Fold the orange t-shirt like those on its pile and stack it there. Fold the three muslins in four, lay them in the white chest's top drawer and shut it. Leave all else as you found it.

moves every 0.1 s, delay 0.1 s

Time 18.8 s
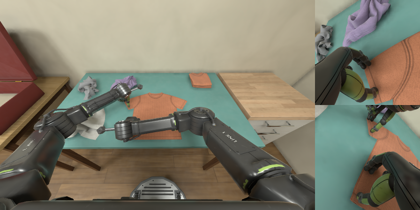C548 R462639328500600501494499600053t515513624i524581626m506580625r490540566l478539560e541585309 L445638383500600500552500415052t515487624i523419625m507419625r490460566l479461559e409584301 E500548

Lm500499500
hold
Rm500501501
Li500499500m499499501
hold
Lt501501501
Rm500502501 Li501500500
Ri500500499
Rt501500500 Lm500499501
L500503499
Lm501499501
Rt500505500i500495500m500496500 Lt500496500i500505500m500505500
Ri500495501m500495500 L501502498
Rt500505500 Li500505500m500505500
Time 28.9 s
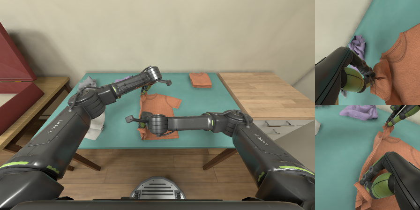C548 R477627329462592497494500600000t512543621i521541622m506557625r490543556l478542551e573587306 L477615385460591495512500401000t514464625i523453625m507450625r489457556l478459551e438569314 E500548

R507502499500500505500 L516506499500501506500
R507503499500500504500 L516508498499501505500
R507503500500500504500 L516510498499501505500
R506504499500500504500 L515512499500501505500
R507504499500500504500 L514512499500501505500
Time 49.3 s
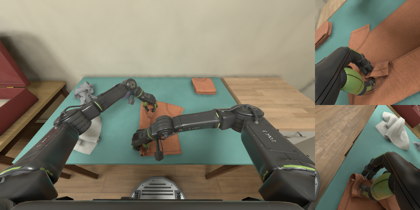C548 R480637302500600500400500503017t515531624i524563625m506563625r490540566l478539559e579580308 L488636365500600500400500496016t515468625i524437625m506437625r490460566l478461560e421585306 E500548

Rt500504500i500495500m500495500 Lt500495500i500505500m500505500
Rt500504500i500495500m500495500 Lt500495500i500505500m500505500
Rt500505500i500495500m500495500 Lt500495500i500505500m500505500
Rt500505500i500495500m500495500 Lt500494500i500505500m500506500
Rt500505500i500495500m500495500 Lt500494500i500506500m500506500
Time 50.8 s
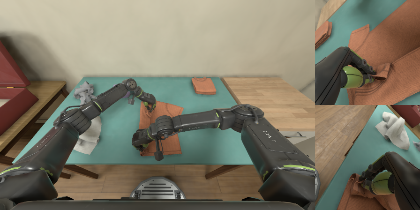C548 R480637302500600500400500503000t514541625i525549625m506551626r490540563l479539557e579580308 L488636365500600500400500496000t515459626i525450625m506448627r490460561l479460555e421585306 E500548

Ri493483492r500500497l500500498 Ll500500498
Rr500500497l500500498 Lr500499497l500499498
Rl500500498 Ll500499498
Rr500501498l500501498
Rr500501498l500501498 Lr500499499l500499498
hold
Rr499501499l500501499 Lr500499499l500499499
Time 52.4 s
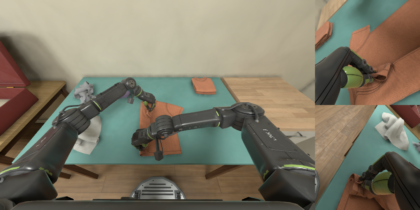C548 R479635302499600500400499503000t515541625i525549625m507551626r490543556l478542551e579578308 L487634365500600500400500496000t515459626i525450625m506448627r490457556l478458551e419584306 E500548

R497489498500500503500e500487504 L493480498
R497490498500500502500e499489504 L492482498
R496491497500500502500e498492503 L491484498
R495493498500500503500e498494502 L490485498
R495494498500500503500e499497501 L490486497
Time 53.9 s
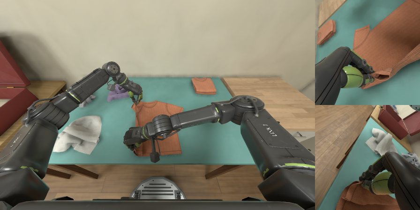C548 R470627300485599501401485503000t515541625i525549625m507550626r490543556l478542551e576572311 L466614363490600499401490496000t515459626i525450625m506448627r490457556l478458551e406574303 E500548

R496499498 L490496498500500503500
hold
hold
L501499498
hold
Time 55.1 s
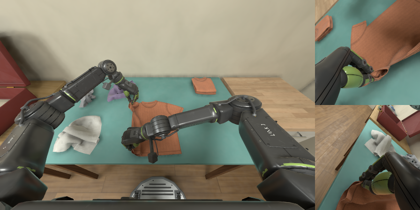C548 R468627300483599501402483503000t515541625i525549625m507550626r490543556l478542551e574573312 L461613362486599499401486496000t515459626i525450625m506448627r490457556l478458551e404572302 E500548

R507499499500500504500e510496498 L511499500500501502500
R510499499500500505500e514496497 L516500500500500503500
R512499500500500506500e517498495 L520500500501500504500
R513500499500500506500e518501493 L521501500501500505500
R512500499500500506500e517500493 L520501500500500505500
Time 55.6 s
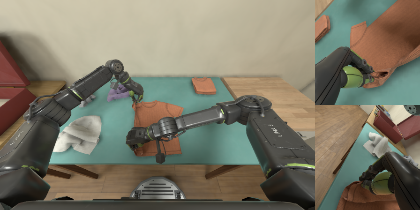C548 R472627300475597501403475503000t515541625i525549625m507550626r490543556l478542551e580571310 L468613363481598500402481497000t515459626i525450625m506448627r490457556l478458551e409572305 E500548

R511501499500500506500e517500493 L519503500500500504500
R510501499500500506500e516500493 L519504500500500504500
R510501499500500506500e515502492 L518506500500500505500
R511502499501500506500 L518507500500500505500
R510503499501500506500 L517509500500500504500
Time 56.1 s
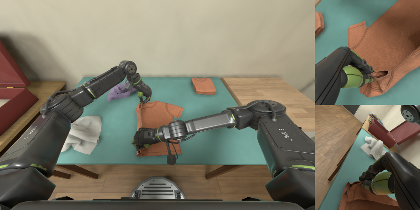C548 R478628300464593501407464503000t515541625i525549625m507550626r490543556l478542551e589573306 L478616363472596499404472497000t515459626i525450625m506448627r490457556l478458551e418571310 E500548

R509504500500500506500 L517510500501500504500
R509505500500500506500 L516511500501500505500
R508505500500500506500 L515512499500500505500
R508505499500500505500 L514512499500500505500
R508505499500500505500 L514513499500500505500
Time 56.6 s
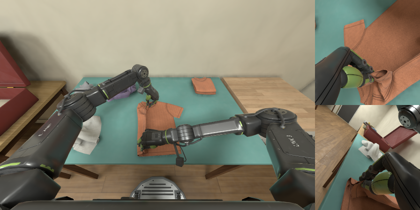C548 R482630300454589501412454503000t515541625i525548625m507550626r490543556l478542551e597576300 L486623364463593499407463497000t515459626i525450625m506448627r490457556l478458551e428572313 E500548

R507505499500500505500 L513513500500500505500
R506506500501500505500 L512514500500500505500
R506507500501500505500 L511515499500500506500
R506507499500500505500 L511515499500500506500
R504505499500500504500 L508512499501500504500
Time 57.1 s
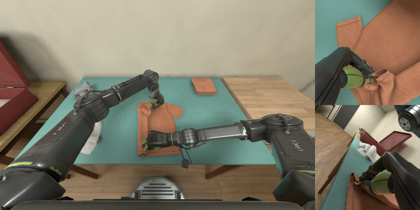C548 R486634301445584502416445503000t515541625i525548625m507550626r490543556l478542551e601579296 L493631364453589498412453497000t515459626i525450625m506448627r490457556l478458551e440573314 E500548

R502504499500500502500 L505508499501501503500
R500502499500500501500
L500500499500500500500
hold
hold
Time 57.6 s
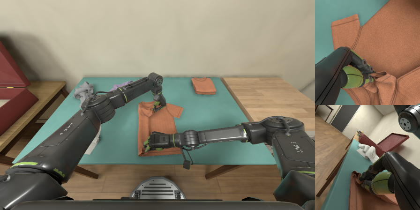C548 R486636301442582502418442503000t515541625i525548625m507550626r490543556l478542551e602581294 L495635364450587499413450497000t515459626i525450625m506448627r490457556l478458551e446574314 E500548

hold
hold
R498499499
L498499498
hold
R499499499
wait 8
R500499499 L501499500
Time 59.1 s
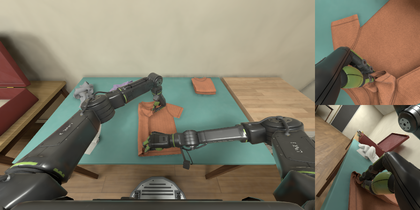C548 R486636301442582502418442503000t515541625i525548625m507550626r490543556l478542551e602581294 L495635364450587499413450497000t515459626i525450625m506448627r490457556l478458551e445575314 E500548

R501499499 L502500502
R502499498 L504500503
R503499498 L505500504500500500500
R503499498 L506500505
R502499498 L506500504
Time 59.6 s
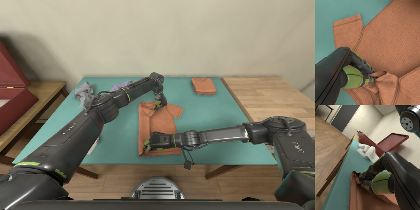C548 R488635300442582502418442503000t515541625i525548625m507550626r490543556l478542551e603580294 L497635366450587498413450497000t515459626i525450625m506448627r490457556l478458551e450574314 E500548

R501500498 L504500502500500501500
R501500499 L502500501
L500499500
hold
hold
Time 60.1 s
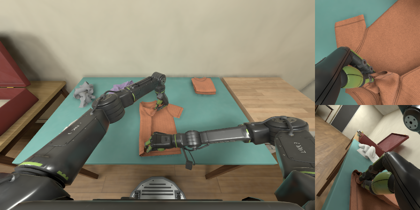C548 R488636300442582502418442503000t515541625i525548625m507550626r490543556l478542551e603579293 L499636368449586498414449497000t515459626i525450625m506448627r490457556l478458551e455573313 E500548

L499499499
hold
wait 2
R499498498t504530486i495488495m498487492r500500501l500500501 Lt504468485i495513494m499515490r500500501l500500501
R500498498t502510494i499504500m499501496r500497503l501499503 L499498499500499499500t502490495i499496500m500500496r500503503
Rt501491499i499514501m499514500r500498505l501498507 Lt500512499i499485500m501485499r500504506l501502505
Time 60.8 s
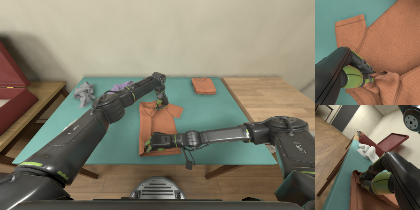C548 R488635300442582502418442503000t515541625i525548625m507551626r490543556l478542551e603579293 L499636368449586498414449497000t515459626i525450625m506448627r490457556l478458551e456573313 E500548

Rt500485500i499514500m499516500r500498508l500498504 Lt501517499i500487499m501484499r500502505l501503507
R500498499t500482501i499517499m500517501 L500499498t500521499i499483499m501484499r500500504l501502506
Rt500489501i499511499m500508500r500500504l500500502 L500498498t500511500i500491500m500493500r500500502l500501504
Rt500497500i499506500m500502500r500500502 Lt500503500m500499500r500500502
R499499499501500499500 Li500500501r500500502
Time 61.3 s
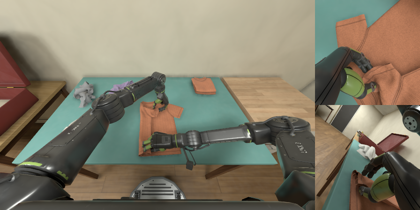C548 R489635300442582502418442503028t515525625i524567625m506569625r490540565l478539556e604579293 L499635368450587498413450496030t515476624i524431625m506430625r490460563l479461558e455573313 E500548

R499498499i500499500r500500501l500500502 Li500501500r500500502
Rm500499500 Lr500500502
hold
Rl501500501
hold
R500499499 L500498498
R504499500 L505497498
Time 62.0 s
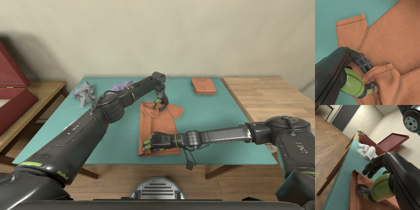C548 R489635300443582502418443502027t515526625i523568625m506568625r490540566l479539560e604579293 L499635368450587498413450496029t515475624i524432625m506431625r490460566l478461559e455573313 E500548

R508498500499500500500 L510496499
R512497500 L513494499501501500500
R514496499 L512492499
R514494500500501500500 L507491498500500499500
R513493500500502499500 L501490498500498498500
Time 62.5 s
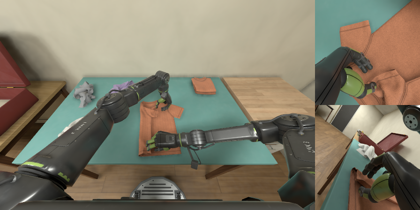C548 R493634300443582502418443503027t515526625i523568625m506568625r490540566l479539560e607574292 L504634368450587499413450497029t515475624i524432625m506431625r490460566l478461559e461571313 E500548

R513492500500503496500 L498489499500497496500e488494503
R513491500500504495500 L497489498500496495500e483493504
R512489501499506493500 L497487497501494494500
R512488501499507492500 L497486497501493492500
R511487501499508491500 L496485497501492491500
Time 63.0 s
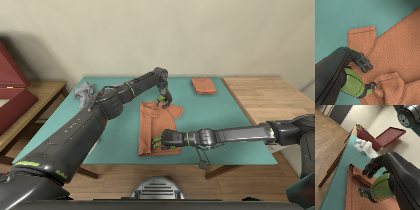C548 R502629301449586505415449509027t515526625i523568625m506568625r490540566l479539560e614568287 L505628367457590496410457491029t515475624i524432625m506431625r490460566l478461559e453569314 E500548

R510486501498509489500 L495485497502490490500
R509485501497510488500 L494484497503489488500
R508484502497511488500 L493483496503489488500
R506486501497509490500 L494486496502491490500
R504490500498506493500 L496490497502493492500
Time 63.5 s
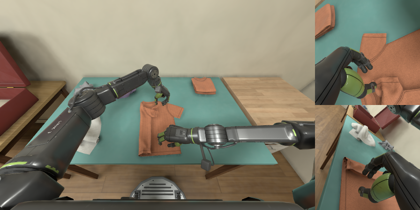C548 R509622303469595509409468527027t515526625i523567625m506568625r490540566l479539560e618565282 L503620366477597494407476472029t515475624i524432625m506431625r490460566l478461559e435570314 E500548

R502495500499503496500 L498495498
hold
hold
hold
hold
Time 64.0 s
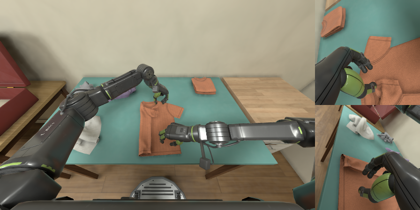C548 R511620303476597508409474533027t515526625i523567625m506568625r490540566l479539560e618563283 L503617365484599494407483466029t515475624i524432625m506431625r490460566l478461559e430572313 E500548

R498499498498501501500
R497498497496502502500
R497498496494502503500
R496498495491503504500
R495497494489504505500
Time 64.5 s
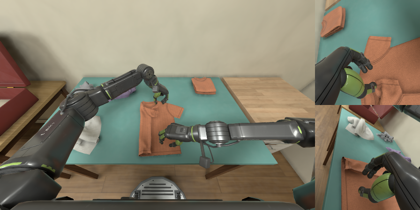C548 R510620302473596503411474537027t515526625i523567625m506568625r490540566l479539560e618563283 L503617365484599494407483466029t515475624i524432625m506431625r490460566l478461559e430572313 E500548

R493495493487505506500
R493494494485506507500
R492492495483507509500
R491490496481508510500
R490488497479509511500e501505498
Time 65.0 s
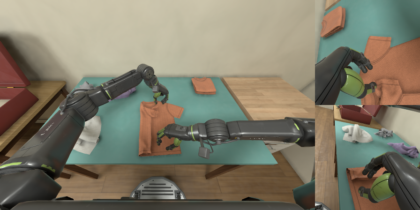C548 R506616298458588479420475555027t515526625i523567625m506568625r490540566l479539560e618563283 L503617365484599494407483466029t515475624i524432625m506431625r490460566l478461559e430572313 E500548

R490486500478511511500
R491483503477512512500
R491481507475513514500
R492480512473515515500
R494479517472517516500
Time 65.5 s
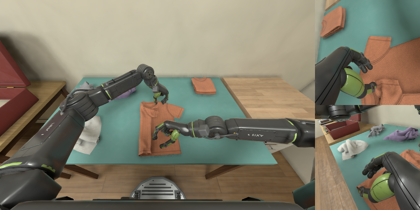C548 R500607299432559457440489579027t515526625i523567625m506568625r490540566l479539560e619565282 L503618365484599494407483466029t515475624i524432625m506431625r490460566l478461559e430572313 E500548

R496479522472518516500
R499479528471520517500
R503481534470522518500
R508484539470523518500e500502499
R513488544469524518500e501506497
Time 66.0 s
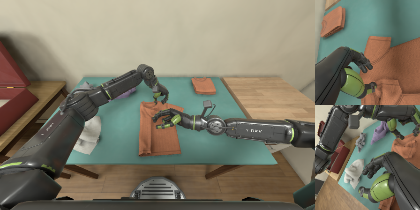C548 R499594316405509469472524593027t515526625i523567625m506568625r490540566l479539560e619567280 L503618365484599494407483466029t515475624i524432625m506431625r490460566l478461559e430572313 E500548

R519493546469525519500e501505497
R525498548469527519500e500504498
R530505548469528519500
R536512547469529519500
R541518544469530519500e501503498
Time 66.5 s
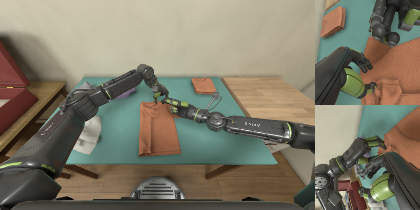C548 R513592345408471525497570571027t515526625i523567625m506568625r490540566l479539560e620569279 L503617365484599494407483466029t515475624i524432625m506431625r490460566l478461559e430572313 E500548

R544524538469530518500e500504498
R547528532469531518500e500504498
R548530527470532519500
R546531520471532520500
R542530514472533522500
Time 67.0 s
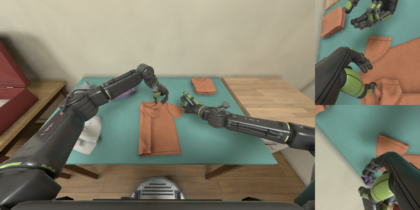C548 R541607366453478585493597522027t515526625i523567625m506568625r490540566l479539560e620571277 L503617365484599494407483466029t515475624i524432625m506431625r490460566l478461559e430571313 E500548

R538526510473533523500e497505503
R533522505474532525500e496506503
R526518501475533526500
R519514498477533527500
R511510496478532528500
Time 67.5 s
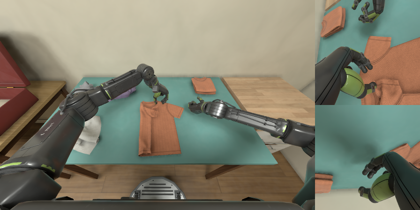C548 R562622371514519597450586491027t515526625i523567625m506568625r490540566l479539560e619573278 L503617365484599494407483466029t515475624i524432625m506431625r490460566l478461559e430571313 E500548

R505506494479531529500
R498501493480530528500e494506506
R493498491480529527500e493508506
R489496490481526526500
R486492491482524524500
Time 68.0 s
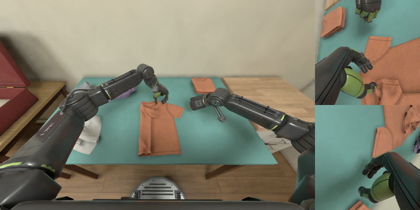C548 R563626366538568562411545506027t515526625i523567625m506568625r490540566l479539560e616575281 L503617365484599494407483466029t515475624i524432625m506431625r490460566l478461559e430572313 E500548

R485489490482521522500
R484487490483518521500
R484487491484516519500
R485487492486514516500e495506504
R486486492487512514500
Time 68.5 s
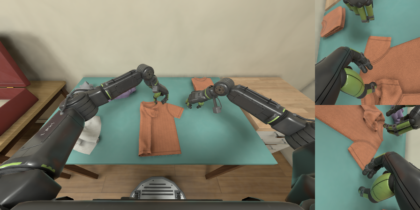C548 R555621360520595523406513530027t515526625i523567625m506568625r490540566l479539560e614575284 L503617365484599494407483466029t515475624i524432625m506431625r490460566l478461559e430572313 E500548

R488487492488510512500
R490487494490508510500
R491490496493506508500
R493492496495504506500
R496495497496502504500
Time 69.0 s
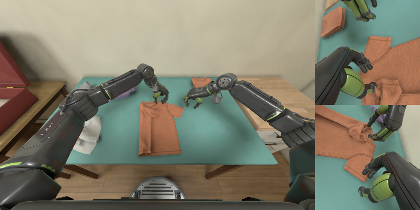C548 R548615356502600503410501544027t515526625i523567625m506568625r490540566l479539560e613576285 L503617365484599494407483466029t515475624i524432625m506431625r490460566l478461559e430571313 E500548

R498497498
hold
hold
hold
L494496488501501498500
L488493476501501495500
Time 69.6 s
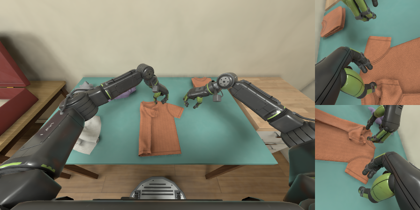C548 R548615355500600500411500545027t515526625i523567625m506568625r490540566l479539560e612576285 L503617364484599495407483466029t515475624i524432625m506431625r490460566l478461559e430571313 E500548

R497499500 L484492465502502493500
R496500500 L484492458502503493500
R497502500 L488493456502503493500e465506483
R498503500500501500500 L492495458501504494500e471504484
R497503501 L495497459500504495500
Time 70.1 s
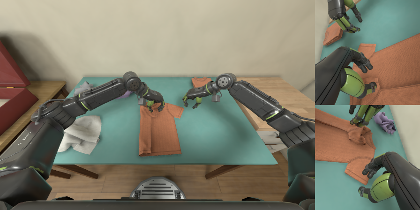C548 R547616356500600500411500545027t515526625i523567625m506568625r490540566l479539560e612577286 L496614345496600500405496471029t515475624i524432625m506431625r490460566l478461559e411576305 E500548

R496503502 L498498460500504497500
R496503502 L502499461500504498500
R496504501 L507500462500505499500
R495505501 L515503462499505500500
R494505502 L524505462499505500500
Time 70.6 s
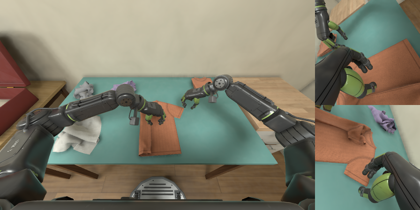C548 R546618357500600500411500546027t515526625i523567625m506568625r490540566l479539560e611578287 L497614325500600501403501478029t515475624i524432625m506431625r490460566l478461559e402579299 E500548

R494507503 L530507464500506500500
R494508503 L533508467500506500500
R494509502 L532511472500505500500
R493511502 L530513477500505500500
R492514503 L529519482500504500500e527512505
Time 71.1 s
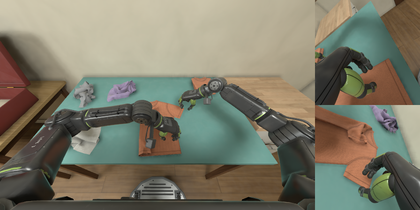C548 R542623359500600500411500545027t515526625i523567625m506568625r490540566l479539560e608580289 L515619306500600500401500489029t515475624i524432625m506431625r490460566l478461559e414585304 E500548

R492516504 L527525486500504499500
R493514503 L520523491500503499500
R495510501 L514517494500502500500
R496505499 L507508497
hold
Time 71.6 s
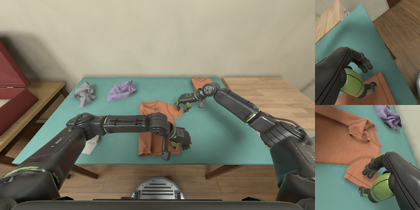C548 R539631361500600500411500546027t515526625i523567625m506568625r490540566l479539560e604584290 L526631301499600500400499494029t515475624i524432625m506431625r490460566l478461559e427592304 E500548

L499499499500500499500
hold
R500499500
R499503501 L499503499
R498507501 L500507499
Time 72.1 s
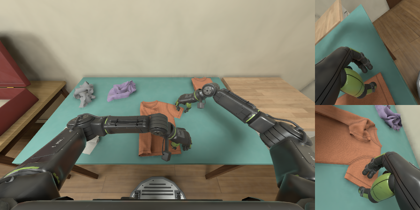C548 R539631361500600500411500546027t515526625i523567625m506568625r490540566l479539560e604584290 L527631301500600500400500495029t515475624i524432625m506431625r490460566l478461559e427592304 E500548

R497509501501500499500 L500509499
R496509501 L500509499
R496509500 L500509499
R497508500 L500509499
R499504500 L499505499501500500500
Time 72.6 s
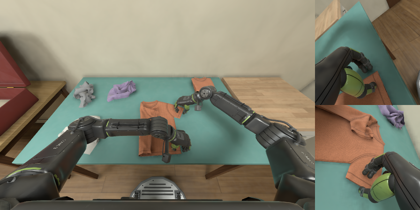C548 R537637362501600501411500546027t515526625i523567625m506568625r490540566l479539560e602587291 L527637301500600499400500494029t515475624i524432625m506431625r490460566l478461559e427595303 E500548

R499500500500499500500
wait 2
R499499499
R499500499 L500500499
R499501499 L500501499
R499501499 L499501499
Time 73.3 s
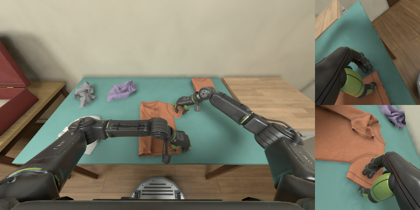C548 R537638362500600500411500545027t515526625i523567625m506567625r490540566l479539560e601587291 L527638301500600500400500494029t515475624i524432625m506431625r490460566l478461559e427596302 E500548

L499501499
R500501499 L499502499
Ri501501500 L499502499
R500502499m500501500 L499502499
hold
hold
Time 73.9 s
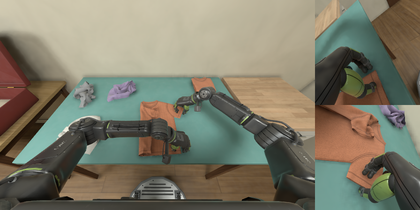C548 R537638363500600501411500545026t515526625i524567625m506567625r490540566l479539560e601588291 L527639301500600500400500495028t515475624i524432625m506431625r490460566l478461559e427596302 E500548

Rt500506500i500497501m500496501 Lt500496500i500504500m500505500
hold
Ri500496500m500496500 L499501499t500496500i500504500m500505500
R500502498t500505500i500494500m500495500 Lt501495500i500504500m500505500
Rt500505500i500494500m500495500 Li500504500m500505500
Rt500505500i500495500m500495500 Lt501496500i500504500m500505500
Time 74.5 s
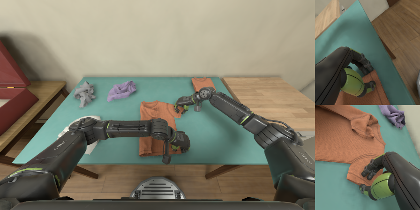C548 R537638363500600501411499545014t515532625i524562626m506562625r490540566l479539560e601588291 L527638301500600500400500494019t514471624i524437625m506438625r490460566l478461559e428596302 E500548

Rt500505500i500494500m500495500 Lt500496500i500505500m500505500
Rt500505500i500494500m500495500 Lt500495500i500505500m500505500
Rt500506500i500494500m500495500 Lt500495500i500505500m500505500
Rt500506500i500494500m500495500 Lt501495500i500505500m500505500
Rt500507499i500494499m500495500 Lt501495500i500505500m500506500
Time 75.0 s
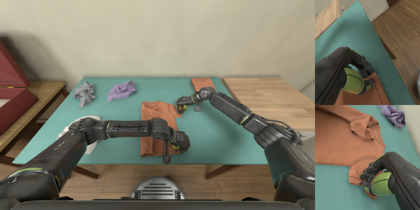C548 R537638363500600501411500545000t515539625i524554626m506554625r490540566l479539560e601588291 L527638301500600500400500495006t514466624i524444625m506446626r490460566l478461559e428596302 E500548

R500501498t500507499i500493498m500494500 Lt501495500i500505500m500506500
Rt500507499m500494500 Lt501494500i500506500m500506500
R501502499t501510496i498495498m499496497l500500499 Lt501498499i500506499
Rt502524490i496491496m499490493r500500497l500500497 Lt501489497i498505498m499506497
Rt504536483i494485493m498484490 Lt503475491i496511496m498512493r500499498l501499498
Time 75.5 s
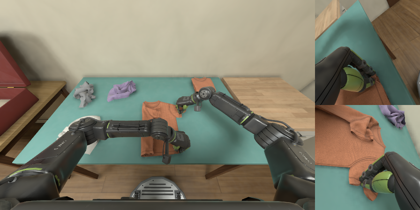C548 R537638363500600501411500545000t515543625i524548625m506549625r490540566l479539559e601587291 L527638301500600500400500495000t515465625i525450626m507451627r490460566l478461559e427596302 E500548

Rt504536482i494483492m498484491r500500497 L498501499t504463484i494515493m497517489r500500497
Rt504534483r500500497l501500498 Lt505461481i494517492m497519488l501499497
Rr500500497l501501498 Lm495519488r500500497
R499501499l501501498 Lt505461481r500500497l500500498
Rr500500497l500500498 L499501500i494512494l500500498
